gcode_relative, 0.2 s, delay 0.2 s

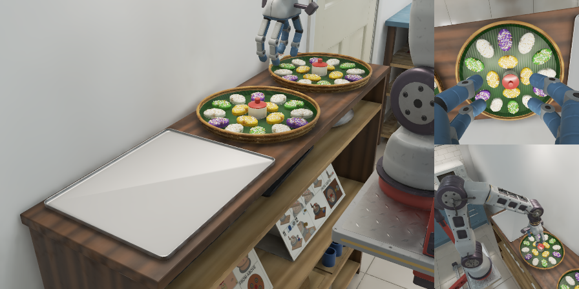R 667 -126 184, 5 -1 -100, 10 99 0, 60, tips 18 -38 147, 18 38 147, -18 37 147, -18 -37 147. Camera 139 914 544, 50 -73 -46, -83 -56 -3

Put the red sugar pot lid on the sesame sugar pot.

G91 G1 X-18.0 Y0.5 Z8.4 A0.1 B0.7 C1.4 S93.4
M100 (thumb) 0.0 -7.1 0.0
M100 (index) 0.0 6.2 0.1
M100 (middle) 0.0 7.2 0.1
M100 (ring) 0.0 -7.2 0.1
